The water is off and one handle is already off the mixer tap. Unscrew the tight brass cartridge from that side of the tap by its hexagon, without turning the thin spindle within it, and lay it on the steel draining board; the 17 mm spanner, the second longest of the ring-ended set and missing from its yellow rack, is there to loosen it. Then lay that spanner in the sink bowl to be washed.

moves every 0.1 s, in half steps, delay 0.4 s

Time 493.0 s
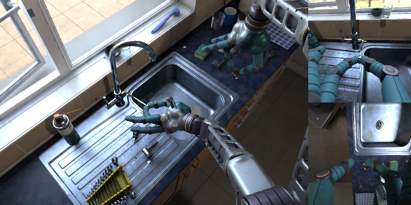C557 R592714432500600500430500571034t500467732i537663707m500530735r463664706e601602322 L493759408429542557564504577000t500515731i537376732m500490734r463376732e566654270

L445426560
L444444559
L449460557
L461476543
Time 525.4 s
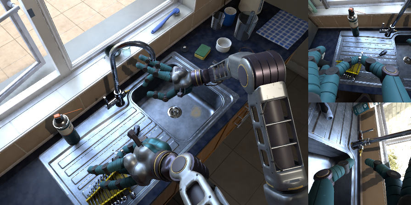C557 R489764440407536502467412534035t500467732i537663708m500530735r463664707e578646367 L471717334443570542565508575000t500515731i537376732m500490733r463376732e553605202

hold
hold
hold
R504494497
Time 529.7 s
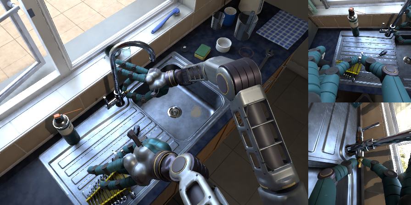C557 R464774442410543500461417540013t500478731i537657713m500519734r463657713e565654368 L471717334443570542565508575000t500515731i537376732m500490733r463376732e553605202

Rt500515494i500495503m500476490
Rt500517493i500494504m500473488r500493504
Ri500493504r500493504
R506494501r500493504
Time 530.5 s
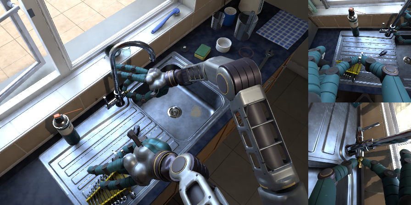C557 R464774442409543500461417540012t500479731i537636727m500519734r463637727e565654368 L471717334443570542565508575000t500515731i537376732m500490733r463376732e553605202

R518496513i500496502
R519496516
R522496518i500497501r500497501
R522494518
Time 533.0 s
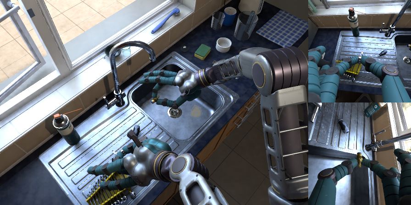C557 R506762419422562496446436555011t500479731i537624732m500518733r463624732e582623349 L471717334443570542565508575000t500515731i537376732m500490733r463376732e553605202

R474528436479498474500
R459542439481500475500
R454546445484500479500
R458542450488500480500
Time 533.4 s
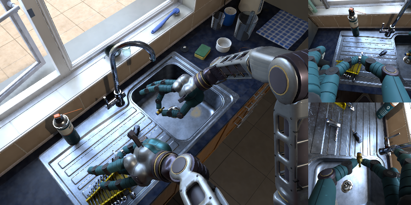C557 R509761402437576488436458565011t500479731i537625732m500518733r463624732e583614338 L471717333443570542565508575000t500515731i537376732m500490733r463376732e553605202

R471538463491500487500
R482532473493500492500 L504494497
R493526487497500496500e467522512
R500524496 L504496500
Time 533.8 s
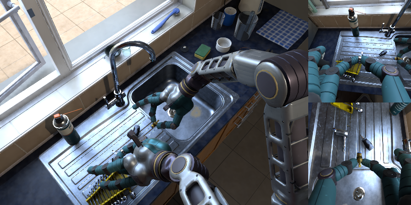C557 R500772391450584478432477569011t500479731i537625732m500518733r463624732e574617339 L471717334443570542565508575000t500515731i537376732m500490733r463376732e553605202

R501520498
R504518497 L504496497
R502512496
R501510498
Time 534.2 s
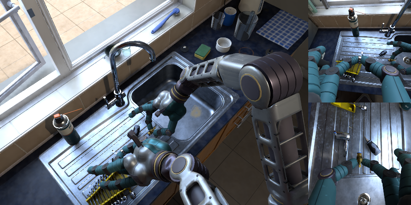C557 R498778387454585476431483570011t500479731i537625732m500518733r463624732e569620340 L471717334443570542565508575000t500515731i537376732m500490733r463376732e553605202

L501496498
hold
R501510498
hold
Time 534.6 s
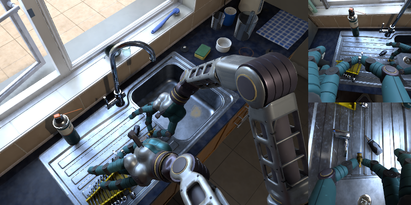C557 R498781387454585475431483570010t500480730i537625732m500518733r463624732e567622342 L472717334443570542565508575000t500515731i537376732m500490733r463376732e553605202

Rt500511496m500479492
R500506500t500504499m500493498
R500502500t500499500m500500499
Rt500498500m500500499
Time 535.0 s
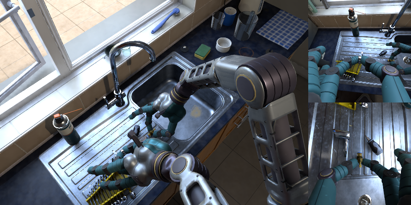C557 R498781387454585475431483570010t500480730i537625732m500519733r463624732e567622342 L471717334443570542565508575000t500515731i537376732m500490733r463376732e553605202

Rt500497500m500500499
R503502499m500501500
Rt500492501i500507497m500505500r500507497
Rt500488502i500523488m500508500r500521489
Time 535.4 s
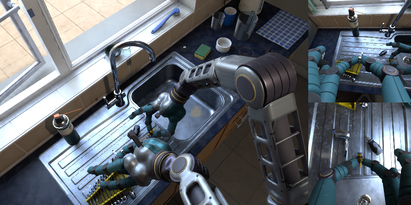C557 R498781387454585475431483570013t500479730i537625732m500521734r463624732e567622342 L471717334443570542565508575000t500515731i537376732m500490733r463376732e553606202

Rt500485503i500527485r500522488
Rt500484504i500524484m500504500r500522486
Rt500483505i500517487r500519486
Rt500484505i500512490r500516488
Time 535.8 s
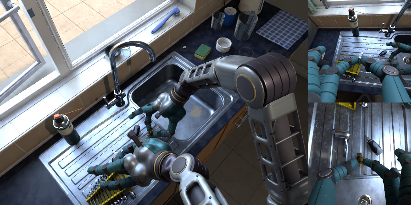C557 R497781387454585475431483570020t500477728i537633728m500526734r463632729e567622342 L471717334443570542565508575000t500515731i537376732m500490733r463376732e553605202

Rt500484505r500511492
Rt500484505i500504497r500505496
Rt500484505i500502498r500501499 Li500502501r500500499
Rt500484505i500501499r500502498 Li500505501r500501500
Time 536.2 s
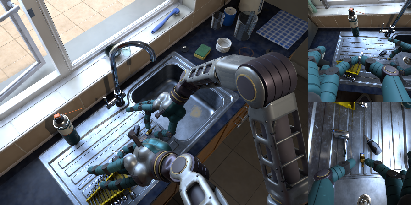C557 R497781388454585476431482570030t500471729i537660710m500530734r463659711e567622342 L471717334443570542565508575000t500515731i537376732m500490733r463376732e553605202

Rt500484505 Lr500502500
Rt500493503 Li500504501r500503501
Rt500494503i500506494 Li500505501r500503501
Rt500495502 Li500505501r500504501
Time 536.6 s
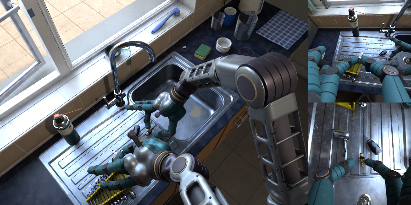C557 R498781388454585476431483570037t500465732i537661710m500530734r463662709e567622342 L471717334443570542565508575000t500515731i537378733m500490733r463376732e553605202

Rt500495502 Li500505501
Rt500495502i500506494
hold
Rt500495502
Rt500496502
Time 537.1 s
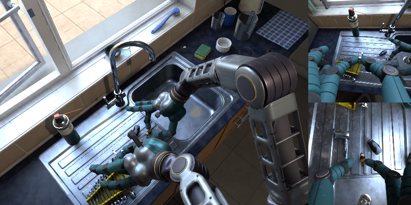C557 R498781388454585475431483570036t500466732i537660710m500530734r463662709e567622342 L471717334443570542565508575000t500515731i537387734m500490733r463382734e553605202

hold
hold
Rt500496501
hold
L501496498
Rt500496501 L499496497
Rt500497501
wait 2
R499494497
R499482497
R500460496t500498501
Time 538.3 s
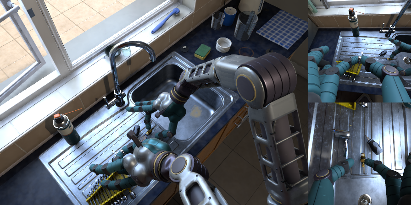C557 R498781387455585475431484570035t500467732i537660710m500530734r463662709e567622342 L471717334443570542565508575000t500515731i537387734m500490733r463382734e552606202

R504438497t500502500
R511428501t500503499
R520432505501500498500t500503499
R538438517500500496500
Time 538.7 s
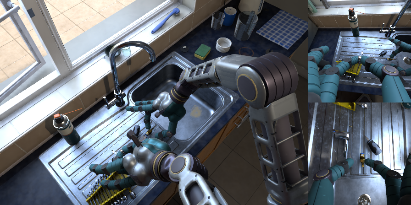C557 R497779387454585476431483570037t500464733i537660710m500530734r463662709e568621341 L471717334443570542565508575000t500515731i537387734m500490733r463382734e552606202

R557444529501500494500
R577448539502500492500
R589452545503500490500 L504496497
R593452547503500490500t500501500
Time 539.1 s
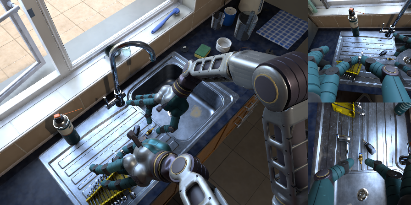C557 R502764389455586478431482570035t500467732i537660710m500530734r463662709e576613334 L471717334443570542565508575000t500515731i537387734m500490733r463382734e553605202

R593454547504500488500
R594454545504500488500
R594454545504500487500
R593454547504500488500
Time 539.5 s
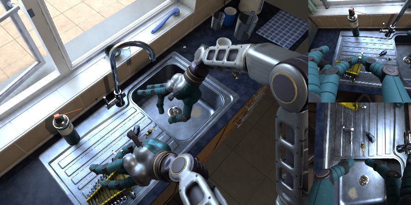C557 R519754399460589480431484570034t500467732i537660710m500530734r463662709e584609331 L471717334443570542565508575000t500515731i537387734m500490733r463382734e553605202

R593454547504500488500
R595454548504500488500
R594454545504502487500
R594454545506502487500
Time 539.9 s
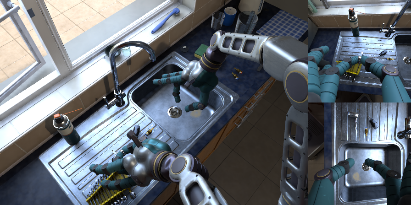C557 R538745409466593484430487570034t500468732i537660710m500530734r463662709e589607329 L471717334443570542565508575000t500515731i537387734m500490733r463382734e553605202

R593454547506500487500
R595454548504500488500
R593454547504502488500
R594456545504502487500
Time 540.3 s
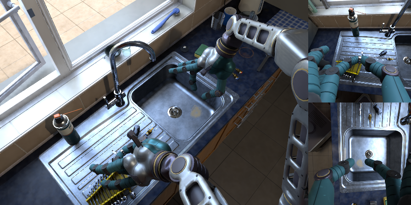C557 R557736419473596488430490570034t500468732i537660710m500530734r463662709e592606329 L471717334443570542565508575000t500515731i537387734m500490733r463382734e552605202

R594454545506500487500
R594454545506502487500
R596454546506502487500 L503496499
R594456545504502487500 L510498512500504500500
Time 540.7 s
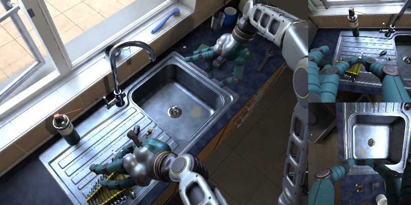C557 R574728429479597490429492570034t500468732i537660710m500530734r463662709e593607330 L471717334443570542565508575000t500515731i537387734m500490733r463382734e552605202

R593456547504502488500 L520502528499508502500
R595456548505500489500 L532508552499512502500e500514540
R595458548506500487500 L544510573500516504500
R592458544506502487500 L551510586500520504500
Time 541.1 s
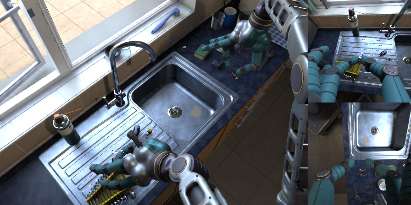C557 R596717440488599495429495571034t500468732i537660710m500530734r463662709e592610336 L472717335443570543566508575000t500515731i537387734m500490733r463382734e552606202

R583462539505502489500 L552512589500522504500
R564470528504502491500 L554514590502522505500
R543480517504502493500 L555512590502524505500
R523488507503500495500 L554512592503524504500
